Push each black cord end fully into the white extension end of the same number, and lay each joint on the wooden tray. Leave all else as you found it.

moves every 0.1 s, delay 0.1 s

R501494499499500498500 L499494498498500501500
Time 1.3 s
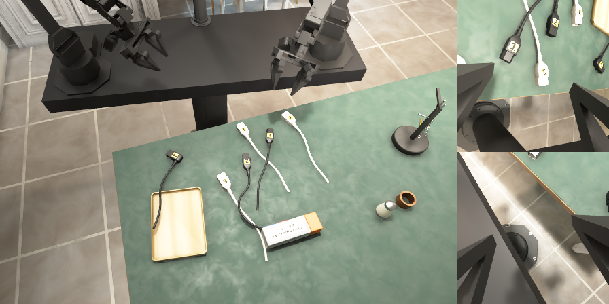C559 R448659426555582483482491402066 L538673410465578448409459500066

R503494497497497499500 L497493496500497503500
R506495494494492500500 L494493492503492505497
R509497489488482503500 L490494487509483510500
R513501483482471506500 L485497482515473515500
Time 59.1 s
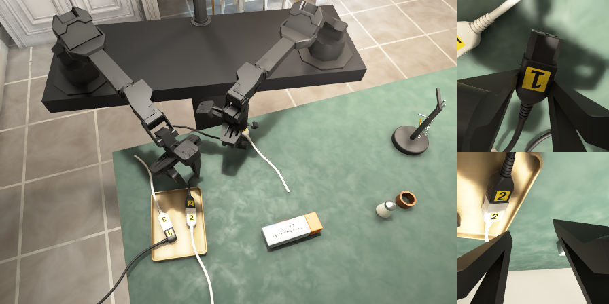C559 R474689341538583460567506574037 L502699381501600499464499407025

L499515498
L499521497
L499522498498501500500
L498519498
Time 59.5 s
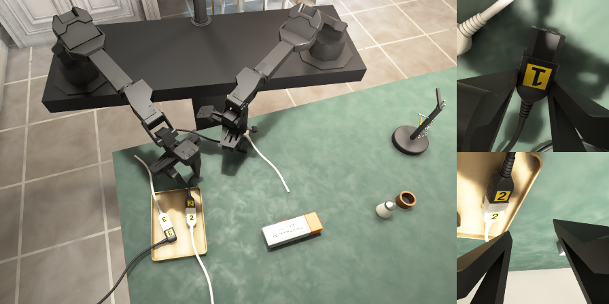C559 R474689341538583460567506574037 L502705380502600499464499407025

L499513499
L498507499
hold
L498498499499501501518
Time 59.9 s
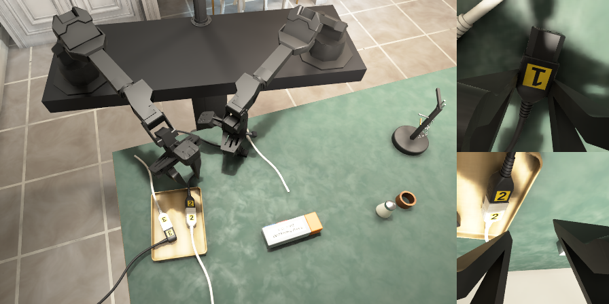C559 R474689341538583460567506574037 L503711380502600498464499407025

hold
hold
L498496499499500501500
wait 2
R504463499 L496476495497500502500
R504463500495499495500 L495458491495500504500
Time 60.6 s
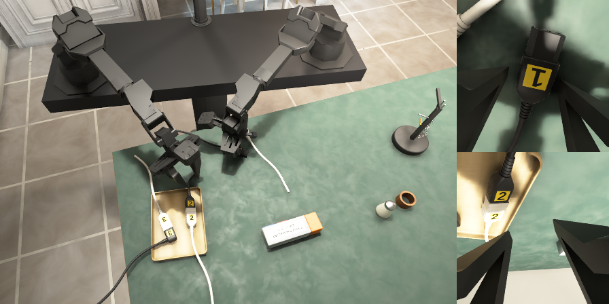C559 R474689341538583460567506574037 L503711380502600498463499407043

R505462502 L496446491494500504500
R506462504495498495500 L498439493494498504500
R508463506 L507435500497492504500
R509463507496497495500 L517435509500483502500
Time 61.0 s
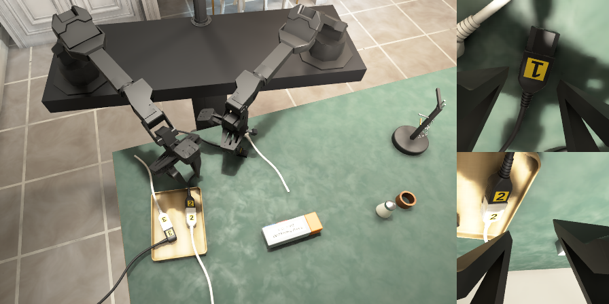C559 R474688342538583460566506575037 L503705380502600498464499407043

R512464513496495495500 L531442520504471500500
R516465521496492495504 L542451528507461498500
R524466536496487495500 L549457530508453497500
R532468550496483495503 L552461527509449497500
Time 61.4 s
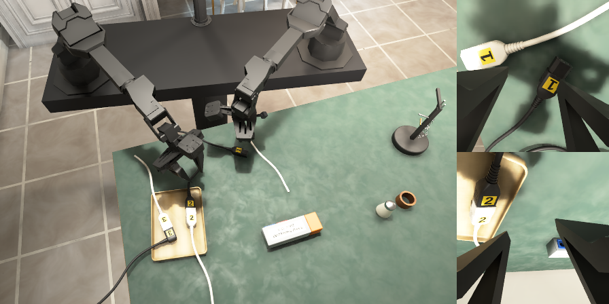C559 R477688346540584462562505578041 L512696387505600507495507400043

R538470562497480495500 L551464521509447496500
R540475568498479495500 L549467515510446496500
R538492570500479497500 L544475506511446495500
R534508567501480498503 L540482498512446494500
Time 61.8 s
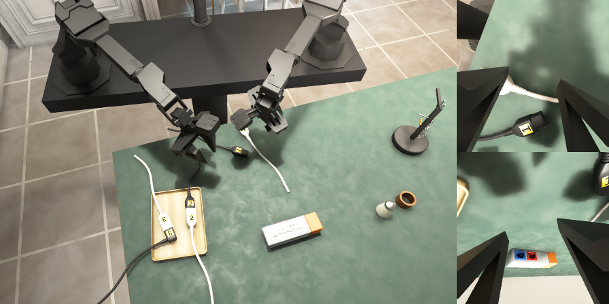C559 R487690364547584473544504590043 L528691394505597523552517416043

R529515554501484498500 L537483489512446494500
R525517539500488498500 L534483481511446494500
R518517522500493498500 L530486471511447494500
R511519511 L526489466510450495500
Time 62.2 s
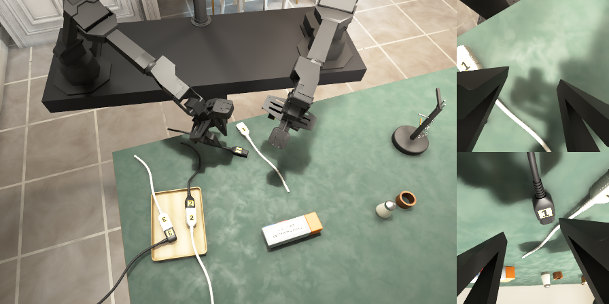C559 R495696381551584482528503596046 L539688391495593536591519464043

R506511504 L519491469509460496500
R504504501 L513492475506470497500
L507493484503483499500
hold
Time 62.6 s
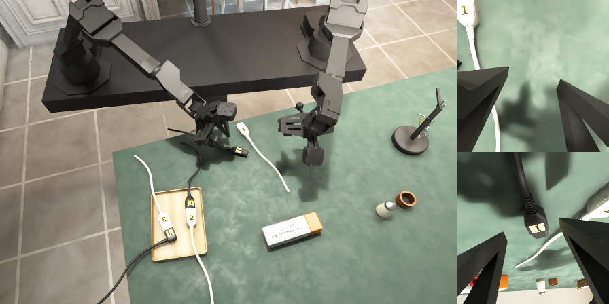C559 R497701382551584484526502596046 L546687382484590541599515508043

L501493495499497501500
hold
hold
R506495498
R509497496
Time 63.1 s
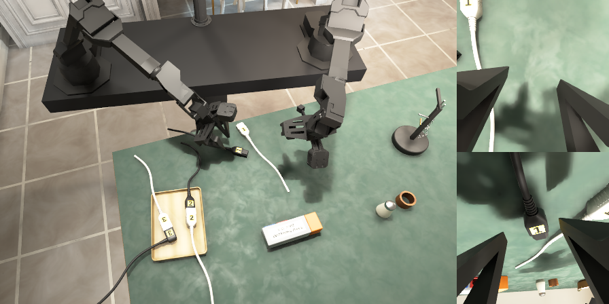C559 R497701382551584484526502596046 L546687381482589541598514512043

R516500494499500498500
R521503494
R523506494
R522507495
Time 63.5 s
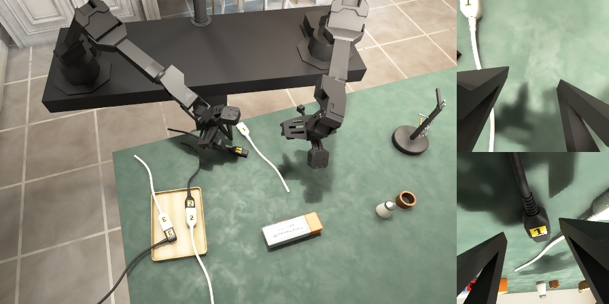C559 R500704381551584484527502596046 L546687381482589541598514512043

R518507496
R514505497498500498500
R510502498
R509499498
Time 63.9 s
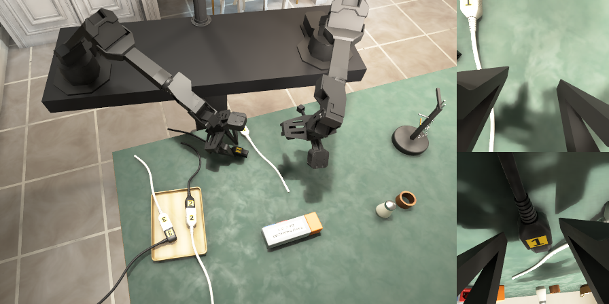C559 R504709380551585484527502596046 L546687381482589541598514512043

hold
R507492498499500497460
R506490498499500497460
R506490498499500497460
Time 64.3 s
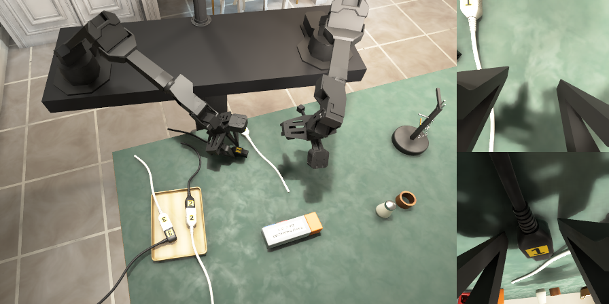C559 R505711380551585484527503596028 L546687381482589541598514512043

R506490498499500498490
R505490498498500498490
R505489498498500498490
hold
hold
